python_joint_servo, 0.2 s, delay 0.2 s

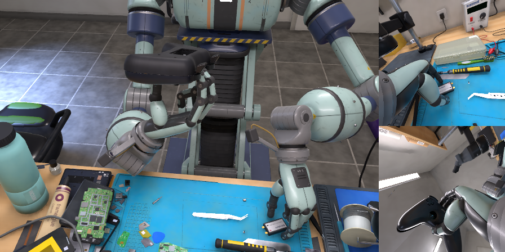R joints 40 0 -10 75 144 -70 75, 574 -60 1085, -30 7 95, 26 97 1, 57, tips 16 8 125, 24 81 125, 7 81 125, -10 43 56. L joints 54 32 -56 101 26 -88 81, 628 142 767, 11 -20 -97, -90 -43 -2, 24, tips 15 -20 124, 15 -75 125, 6 -43 75, -10 -40 66. Torso joints 255. Camera 1050 12 1388, -75 -10 -65, -12 99 -1
right.servo_j([0.698, 0.001, -0.179, 1.309, 2.510, -1.228, 1.307])
right.gripper.move(0.057)
right.move_thumb(0.016, 0.008, 0.125)
right.move_index(0.024, 0.081, 0.125)
right.move_middle(0.007, 0.081, 0.125)
right.move_ring(-0.010, 0.043, 0.056)
left.servo_j([0.949, 0.550, -0.980, 1.762, 0.448, -1.531, 1.418])
left.gripper.move(0.024)
left.move_thumb(0.015, -0.020, 0.124)
left.move_index(0.015, -0.075, 0.125)
left.move_middle(0.006, -0.043, 0.075)
left.move_ring(-0.010, -0.040, 0.066)
torso.move(0.255)

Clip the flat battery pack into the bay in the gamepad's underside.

right.servo_j([0.699, 0.001, -0.179, 1.309, 2.509, -1.227, 1.308])
right.gripper.move(0.042)
right.move_thumb(0.019, 0.050, 0.115)
right.move_index(0.022, 0.059, 0.121)
right.move_middle(0.006, 0.060, 0.120)
left.servo_j([0.948, 0.550, -0.982, 1.763, 0.446, -1.532, 1.419])
left.gripper.move(0.005)
left.move_thumb(0.015, -0.026, 0.124)
left.move_index(0.015, -0.067, 0.125)
